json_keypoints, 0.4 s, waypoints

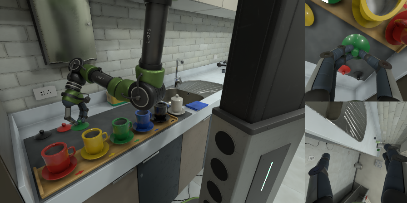R 426 -455 253, 70 -48 -52, 43 -30 85, 126, tips 0 -75 146, 12 74 147, -12 74 147. L 340 503 135, 1 0 -100, -70 71 0, 10, tips 0 13 144, 12 -14 146, -12 -12 146. Base. Camera -343 418 482, 85 -35 -39, -39 -92 -1
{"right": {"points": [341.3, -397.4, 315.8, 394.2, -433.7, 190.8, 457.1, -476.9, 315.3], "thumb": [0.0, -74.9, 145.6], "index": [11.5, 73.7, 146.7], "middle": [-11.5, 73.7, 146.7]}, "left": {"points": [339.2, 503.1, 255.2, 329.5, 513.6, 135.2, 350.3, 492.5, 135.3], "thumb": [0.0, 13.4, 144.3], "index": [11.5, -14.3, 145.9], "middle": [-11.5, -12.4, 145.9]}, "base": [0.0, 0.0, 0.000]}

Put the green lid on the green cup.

{"right": {"points": [340.9, -398.5, 315.6, 393.7, -434.6, 190.5, 456.7, -478.0, 315.0], "index": [11.5, 73.6, 146.8], "middle": [-11.5, 73.6, 146.8]}, "left": {"points": [304.5, 398.9, 296.9, 301.8, 404.8, 176.6, 310.2, 386.6, 177.2], "thumb": [0.0, 3.3, 140.1], "index": [11.5, -4.9, 142.5], "middle": [-11.5, -4.3, 142.7]}, "base": [0.1, 0.0, 0.000]}
